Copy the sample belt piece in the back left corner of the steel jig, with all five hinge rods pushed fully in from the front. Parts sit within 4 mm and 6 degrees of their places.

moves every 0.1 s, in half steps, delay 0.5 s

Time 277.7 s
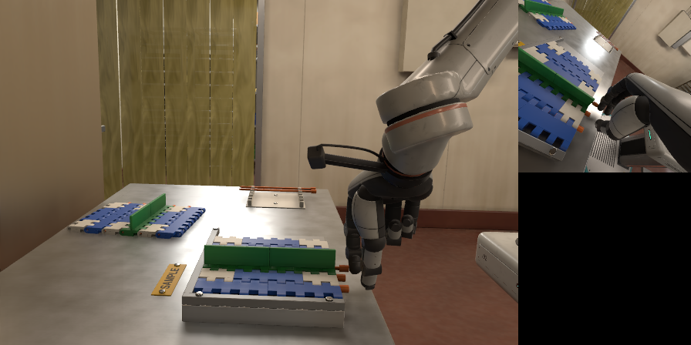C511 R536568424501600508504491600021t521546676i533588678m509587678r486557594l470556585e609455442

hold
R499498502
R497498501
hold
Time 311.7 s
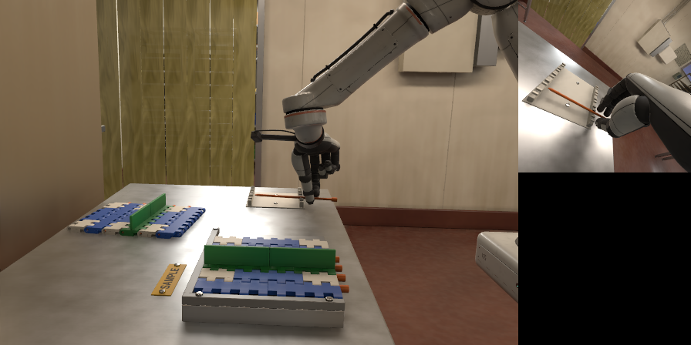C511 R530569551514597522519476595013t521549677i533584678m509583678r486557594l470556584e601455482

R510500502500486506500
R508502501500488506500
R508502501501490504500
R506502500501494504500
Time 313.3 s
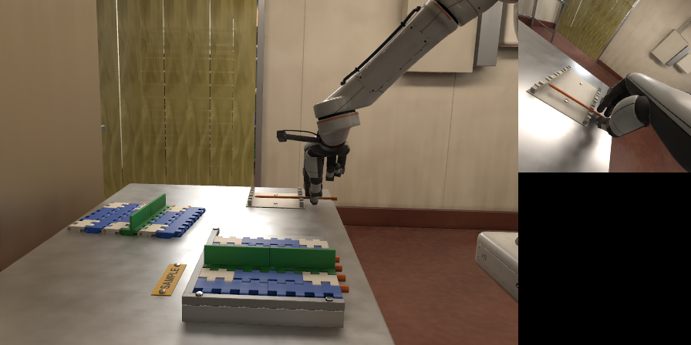C511 R532570552500597525503475597008t521553676i533582677m508582677r486557594l470556584e611449481

hold
Rt500502499
hold
R502498501
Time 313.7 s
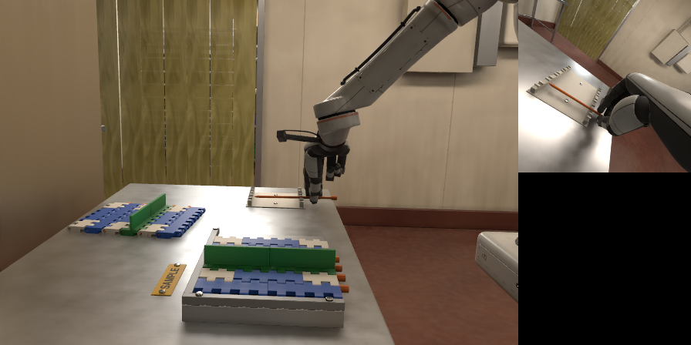C511 R532570552501597525503475597003t522556675i531580676m508581676r486557594l470556584e611449481

R502488501
R503476497
R505464485
R512458466
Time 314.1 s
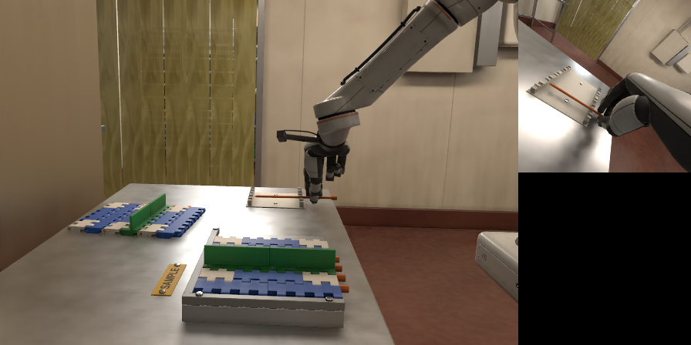C511 R532570552501597525503475597003t522556675i531580676m508580676r486557594l470556584e611449481

R523458436498500499500
R535464409
R539472391498500499500
R541480387496500499500
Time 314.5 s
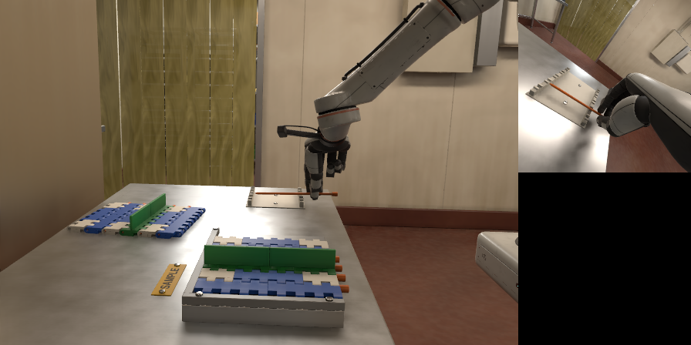C511 R533567552500597524503476597003t522556675i531580676m508580676r486557594l470556584e613449480

R541488387
R541492387494500498500
R541496387
R543500388494502498500
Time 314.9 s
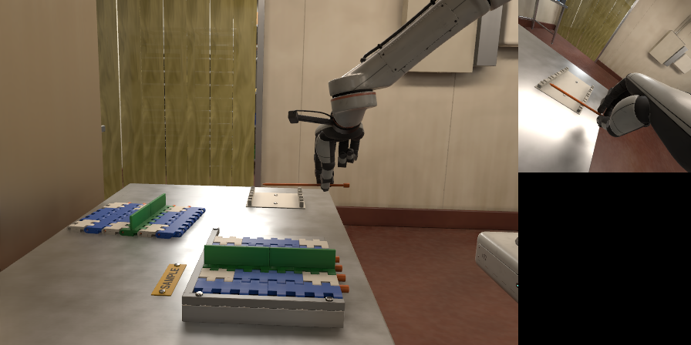C511 R538558536500597524503476597003t522556675i531580676m508580676r486557594l470556584e624445475

R541504385492502497500
R541506385
R541508387492500497500
R541512387
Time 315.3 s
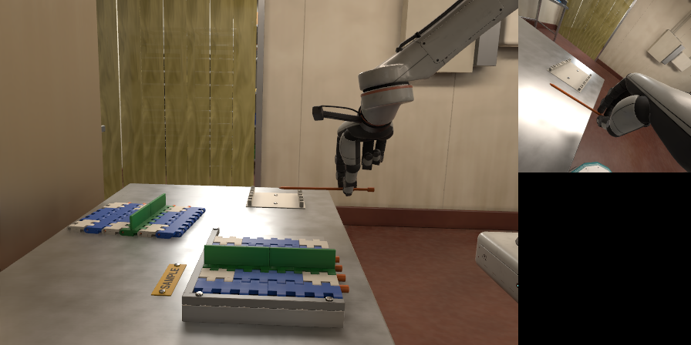C511 R546556513499597524503476597003t522556675i531580676m508580676r486557594l470556584e635443470

R541516387
R539520391494502498500
R537526397492502497500
R532530412492500497500
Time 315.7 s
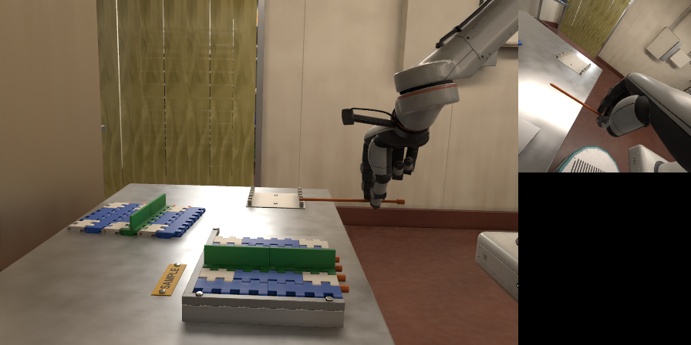C511 R556556485499597522503478597003t522556675i531580676m508580676r486557594l470556584e640443469

R523534436
R512532460
R497526480
R484516492
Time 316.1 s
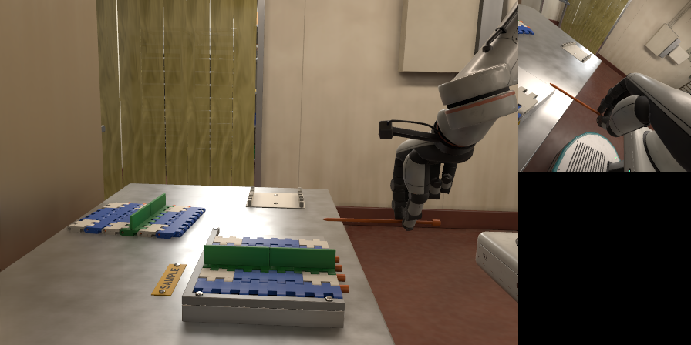C511 R565560460499598521504479598003t522556675i531580676m508580676r486557594l470556584e636443465

R486508497
R496502501
hold
R501498503497500501500
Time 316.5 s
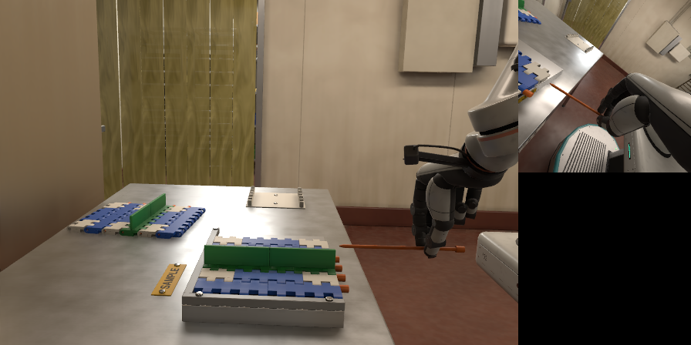C511 R569567447500598520504480598003t522556675i531580676m508580676r486557594l470556584e630445458

hold
hold
hold
hold
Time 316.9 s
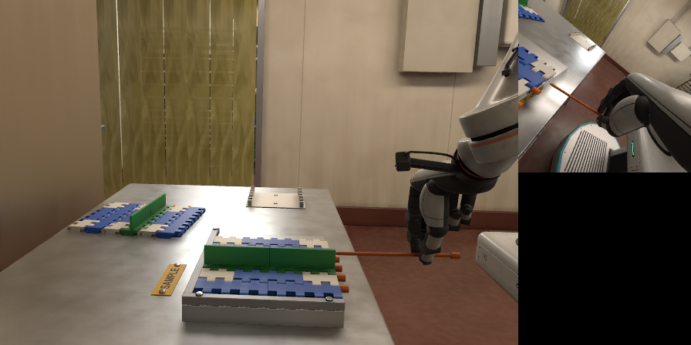C511 R567568446500598518504482598003t522556675i531580676m508580676r486557594l470556584e628445456

hold
R499500504
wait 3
R501498503
R499496504
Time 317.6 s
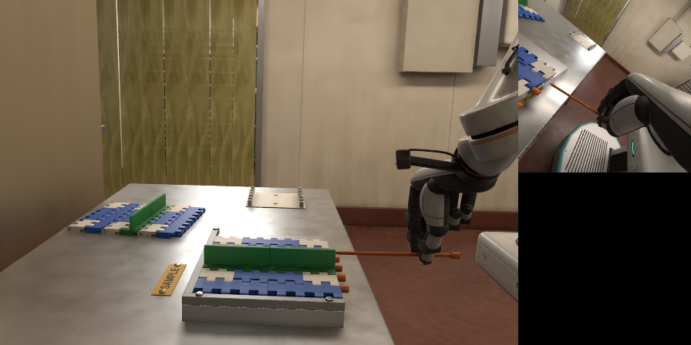C511 R567568446500598517504483598003t522556675i531580676m508580676r486557594l470556584e628445456

R498494506
R496496505
R497498503
R497500501
R497500501
R497500503
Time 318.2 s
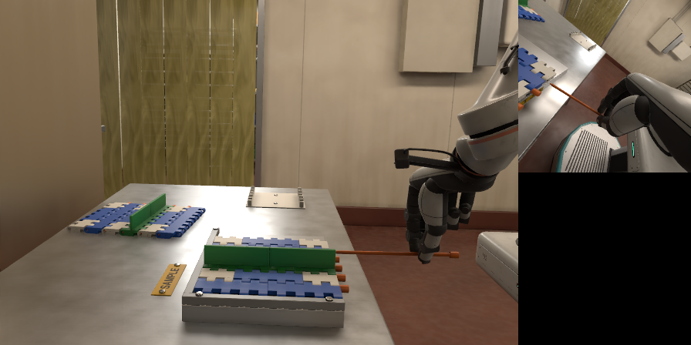C511 R566568446500598517504483598003t522556675i531580676m508580676r486557594l470556584e628445456

R497498503
R496498501
R496500501
R497500501
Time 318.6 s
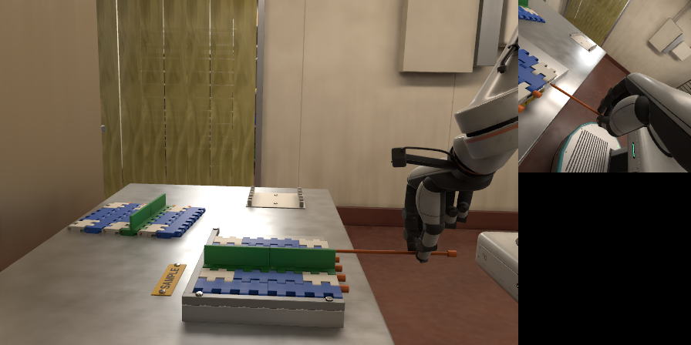C511 R565568447500598517504483598003t522556675i531580676m508580676r486557594l470556584e628445457

R495500502
R493500502
R491500501
R491498501
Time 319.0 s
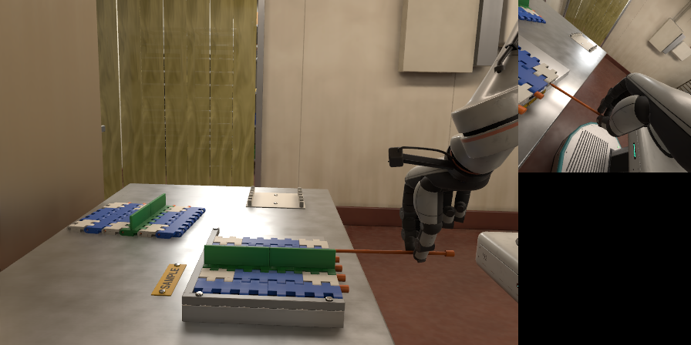C511 R564568447500598517504483598003t522556675i531580676m508580676r486557594l470556584e628445456

R490498503
R490500503
R493500502
hold
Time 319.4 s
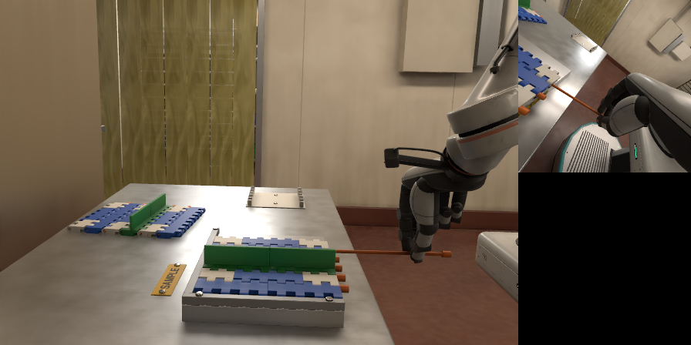C511 R563568447500598517504483598003t522556675i531580676m508580676r486557594l470556584e627446456

hold
hold
R482500502
R463500503
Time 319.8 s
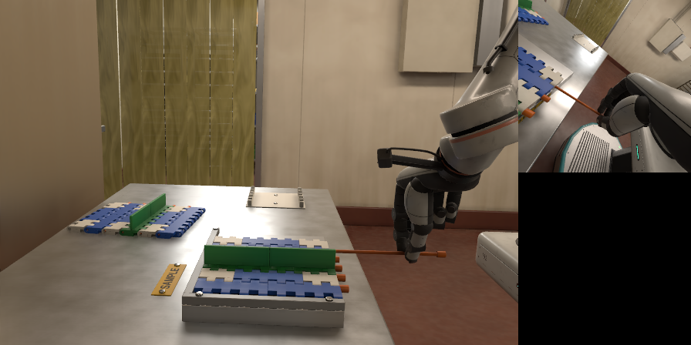C511 R561568447500598517504483598003t522556675i531580676m508580676r486557594l470556584e625446455

R452500504500502500500
R449498505
R449498505
R449500505
R450500503
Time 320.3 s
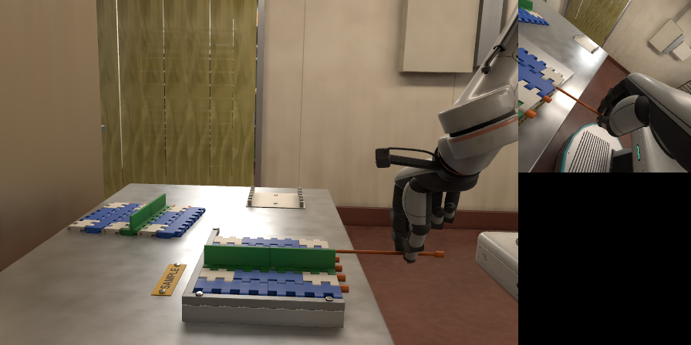C511 R559568447500598517504483598003t522556675i531580676m508580676r486557594l470556584e624446455

R450498503
R456498503
R464498504
R482498504
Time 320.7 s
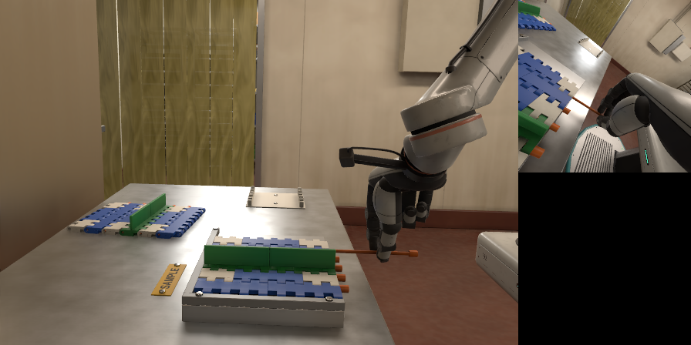C511 R548568447501598517505483598003t522556675i531580676m508580676r486557594l470556584e618449452

R495498502
hold
hold
Rt500502499
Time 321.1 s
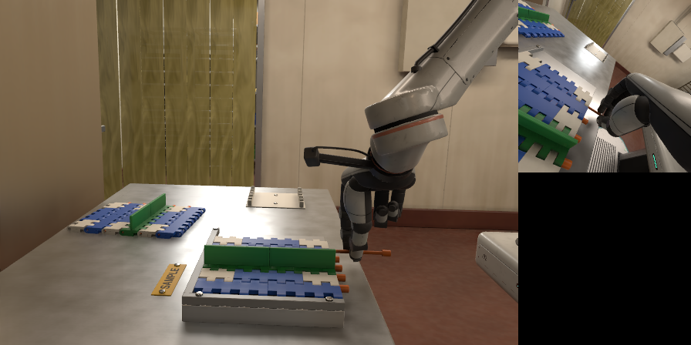C511 R537568448501598518505482598003t522556675i531580676m508580676r486557594l470556584e611452449

Rt500501500i500499500m500499500
Rt500499500i500501500m500501500
Rt500499500i500502500m500502500
Rt500498500i500503500m500503500
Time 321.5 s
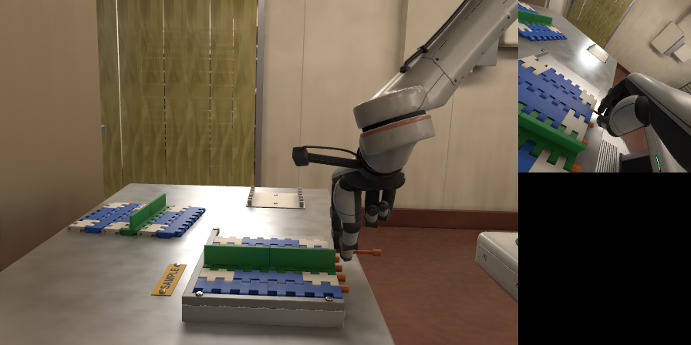C511 R534568448500598518505482598003t522556675i531580676m508580676r486557594l470556584e609452449

Rt500498500m500503500
Rt500494501i501503501m500503501
Rt500493501i502503501m501503501
R508500501t500494501i502503501m501503501
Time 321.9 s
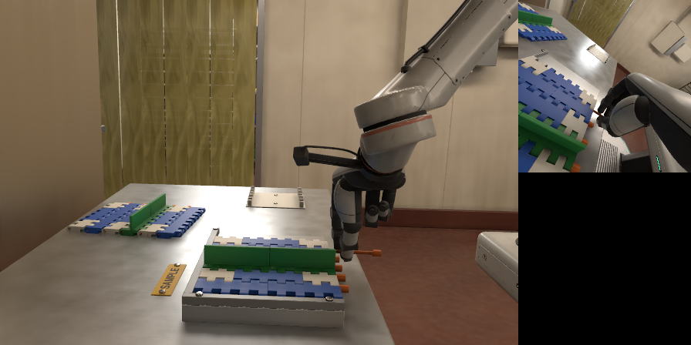C511 R534568448500598518505482598004t522555675i531580676m508581676r486557594l470556584e610452449

R534498500t500496501i502502501
R564498500i501502501m500502501
R586496497494500500500
R589496494490500498500
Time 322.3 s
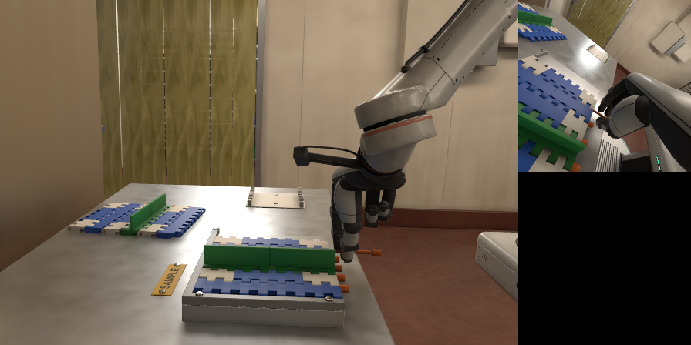C511 R534568448500598518505483598012t522551675i531584676m508584677r486557594l470556584e610452449

R566496483488500498500
R530498475490500498500
R487498483
R453500496
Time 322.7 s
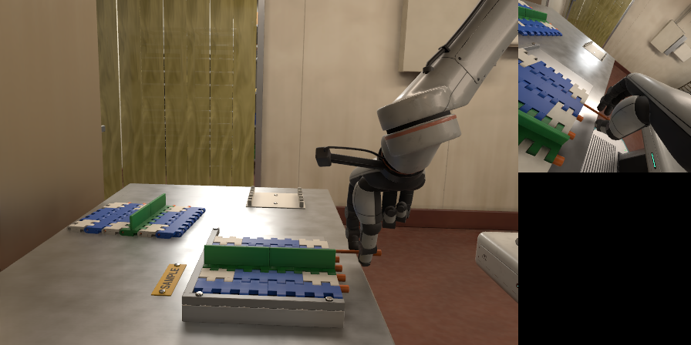C511 R543568447500599517505483598020t521546676i534587678m509587678r486557594l470556584e614450450

R433500503
R430500506
R443498505498500499500
R460498505
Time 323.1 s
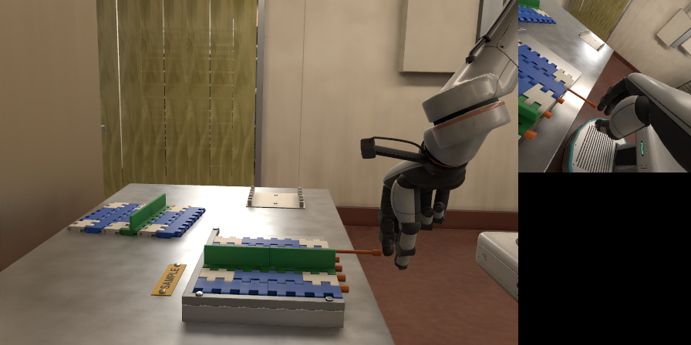C511 R555568443499600510504490599020t521546677i534587678m509587678r486557594l470556584e624446455

R473498503
R480498501
R490498503
hold
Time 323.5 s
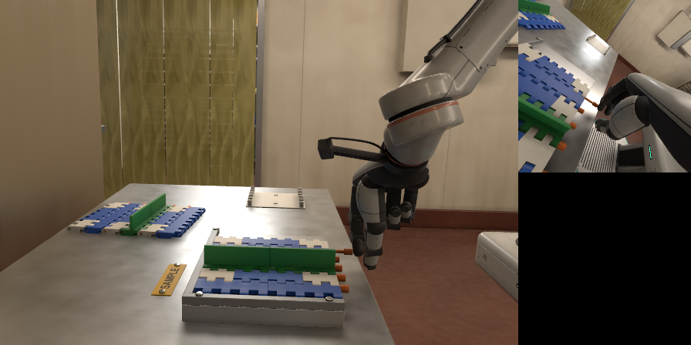C511 R540568443501600509505491599020t521546677i534587678m509588678r486557594l470556584e616449452

hold
R513498500
R523498500i501501501
R521498501
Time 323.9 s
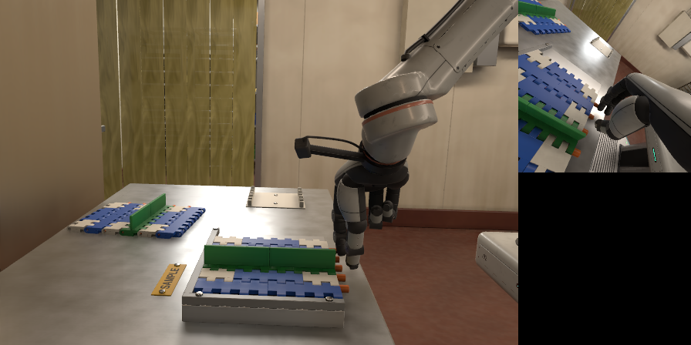C511 R535568443502600509505491599020t521546677i533587678m509588678r486557594l470556584e611451450

hold
Ri500500499
hold
R503496503t500497500i500502500m500502500
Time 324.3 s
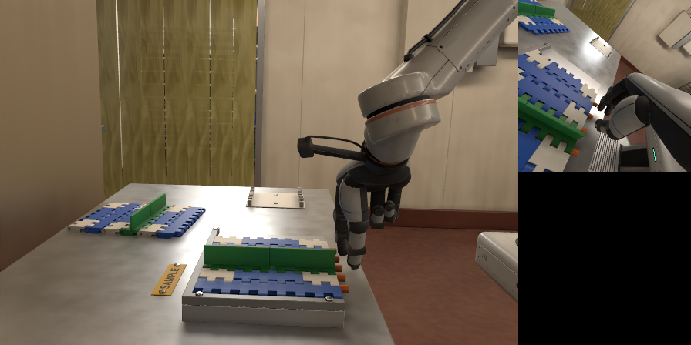C511 R536568443501600509505491599020t521546677i533587678m509588678r486557594l470556584e612451451

R513476505t500492500i500508500m500508500
R527452508t500487500i500513500m500513500
R540428512t500484500i500516500m500516500
R550414516t500482500i500517500m500517500
R544428514t500482500i500517500m500517500
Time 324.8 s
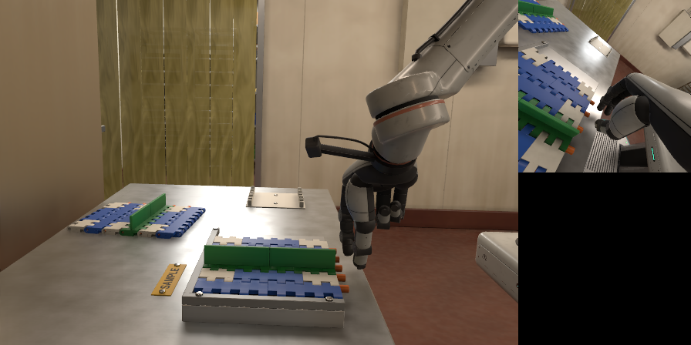C511 R538568443501600509505491600021t521546677i534587678m509588678r486557594l470556584e614450451

R529452508t500483500i500516500m500516500
R515476505
hold
hold
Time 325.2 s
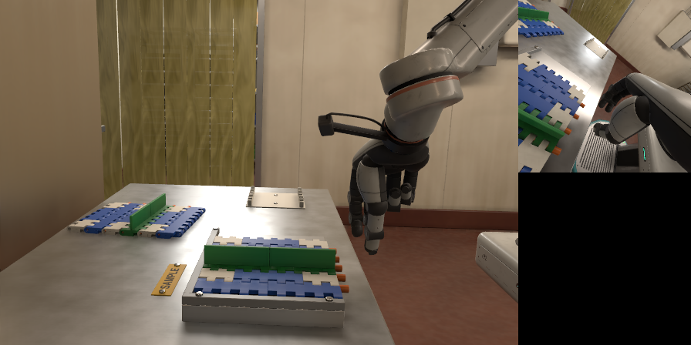C511 R543558444500600509504491600046t521533677i534600678m509600678r486557594l470556584e621447456

hold
hold
hold
hold
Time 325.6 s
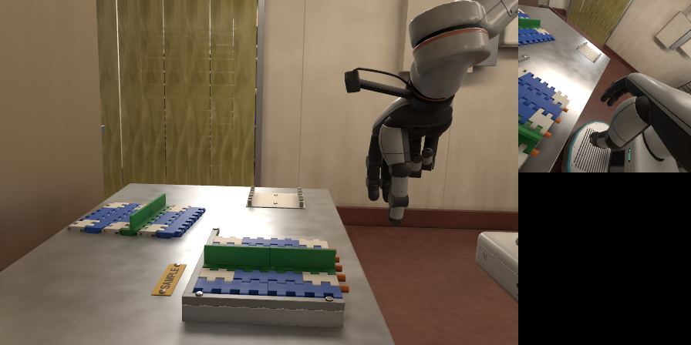C511 R550547446500600508504492600087t521512677i534621678m509621678r486557594l470556584e631444462

hold
hold
hold
hold
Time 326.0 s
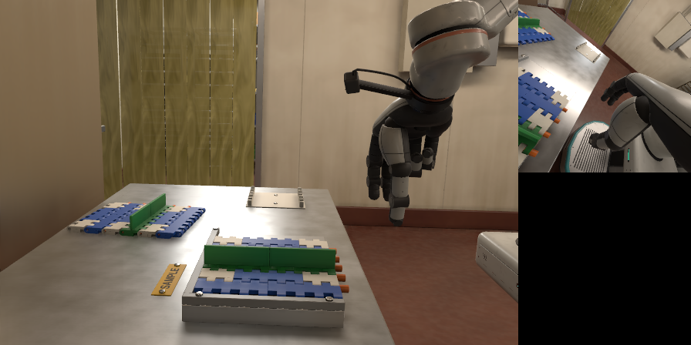C511 R550547446501600509505491600090t521511677i534622678m509622678r486557594l470556584e630444462

hold
hold
hold
hold
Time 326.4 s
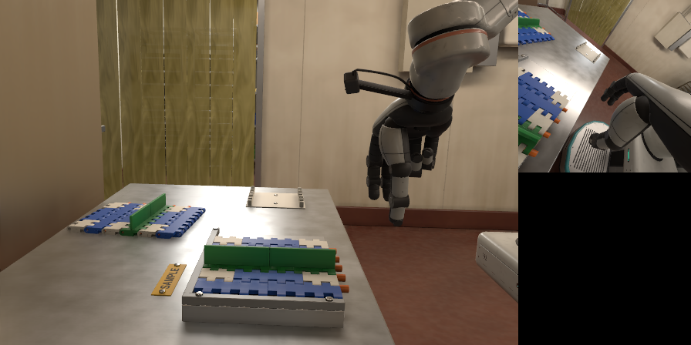C511 R550547446501600509505491600090t521511677i534622678m509622678r486557594l470556584e630444462

hold
hold
hold
hold
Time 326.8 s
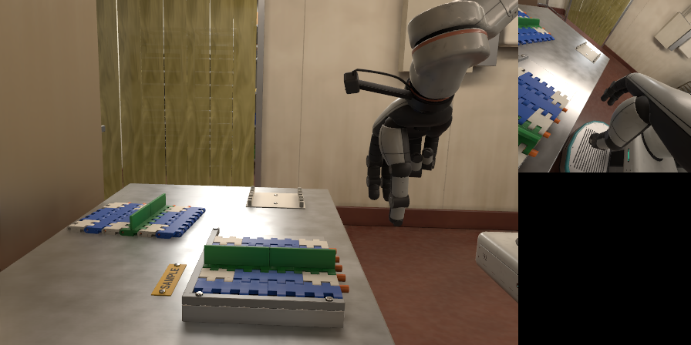C511 R550547446501600509505491600090t521511677i534622678m509622678r486557594l470556584e630444462

done
